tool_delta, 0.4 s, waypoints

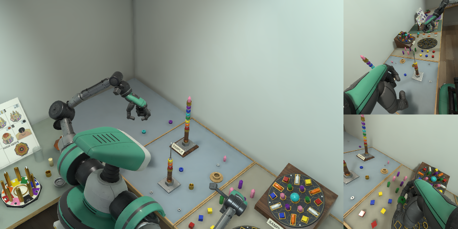R 266 1290 966, -25 95 18, 59 0 80, 8, tips 18 30 106, 18 63 108, 6 44 67, -10 42 59, -21 40 54. L -115 1189 1367, -2 95 -31, -100 0 4, 16, tips 17 -25 106, 17 -69 107, 6 -43 74, -10 -40 66, -21 -39 60. Base. Camera 2257, 2 64 77, 100 -4 0

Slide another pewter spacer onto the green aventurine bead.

R528505500502500494497t500502499i500497499m500500501r500500500l500499500 L494500484501500497501t500500500i500500500m500500500r500500499l500500500 B500500500
